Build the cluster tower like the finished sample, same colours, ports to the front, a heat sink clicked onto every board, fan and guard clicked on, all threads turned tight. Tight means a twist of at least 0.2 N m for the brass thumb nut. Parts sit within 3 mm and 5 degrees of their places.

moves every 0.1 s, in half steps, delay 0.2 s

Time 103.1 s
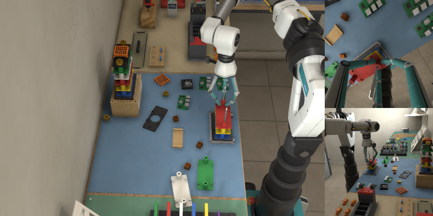C549 R556800508503599485594503533017t500483699i512506699m487506699e588718600

Rt500499501
Rt500500501
Rt500499500
Rt500498500m499502500
hold
Rt500498501
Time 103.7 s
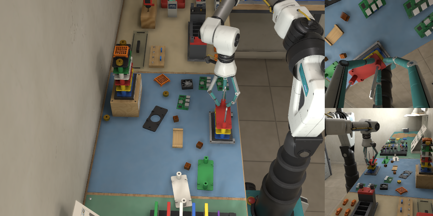C549 R556800508503599484594503533028t500480699i518510699m482510699e587718600

Rm498501501
hold
Rm498501501
R500484498
R500462498
R501428496
R503400497m501499500
R503378497t500501500e518462502
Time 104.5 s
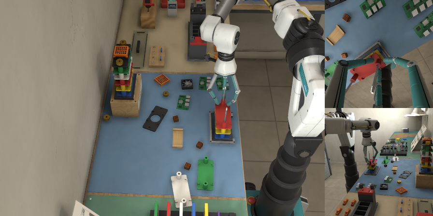C549 R556796508503599484594503533031t500478700i518510699m480512700e588717600

R503368497t500499500i502501501m500500499
R477390494t500497500i504502501m497502500
R442426492502502499500i503502500
R406478490504504499500m498501500
R387518489508506500500
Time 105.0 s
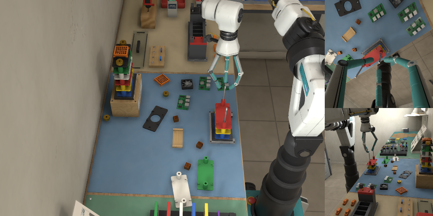C549 R554772508502599484594503533035t500476700i521512700m479512700e588709600

R383548488510506500500
R385564489510508502500e426504464
R392576488510508502500e431504463
R398586490512510503500
R408596490512510503500
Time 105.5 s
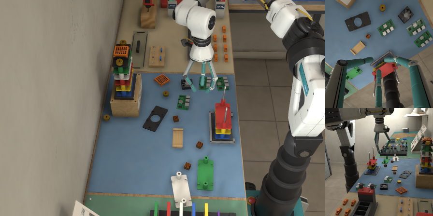C549 R530779507503599490596500529037t500475700i521513699m478513700e571707592

R418604490511510505500
R434610492509508504500
R450614494507506504500
R468600494505504503500
R484582496503504503500
